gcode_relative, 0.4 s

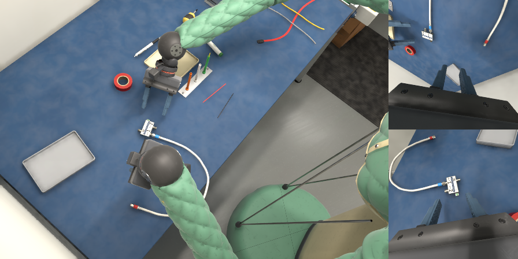R 735 123 53, -18 64 -74, 96 27 0, 59. L 642 344 187, 40 -12 -91, -25 94 -23, 30. Camera 457 593 1112, 11 -41 -90, -83 -54 14

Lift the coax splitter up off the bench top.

T1 G91 G1 X-0.6 Y3.5 Z-4.9
